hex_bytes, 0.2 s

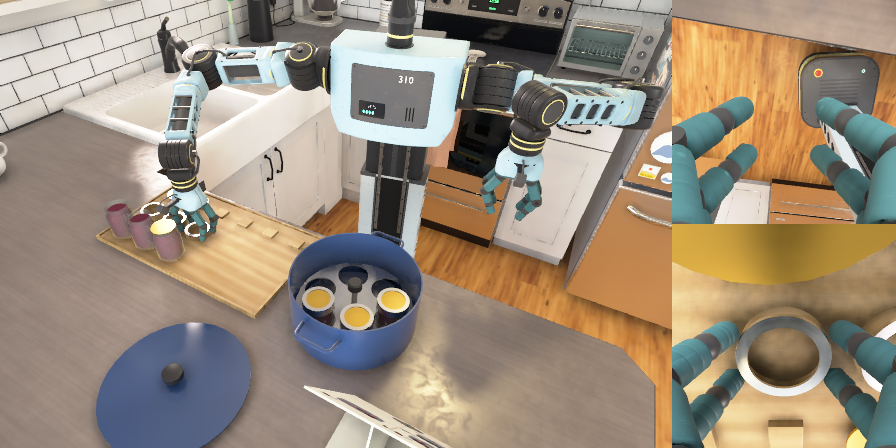R -360 728 864, 1 100 0, -86 0 51, 57, tips 19 -37 131, 19 37 131, -19 37 131, -19 -37 131. L 353 534 708, 0 100 0, -94 0 35, 38, tips 18 27 131, 19 -27 131, -19 -27 131, -19 27 131. Base. Camera 754, 0 64 77, 100 -1 0

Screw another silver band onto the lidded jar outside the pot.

7FC7FC8058008008007FF8008218008007E38008007E380080081D800800800800800800800A94800800800800800800800800800800800800800800800
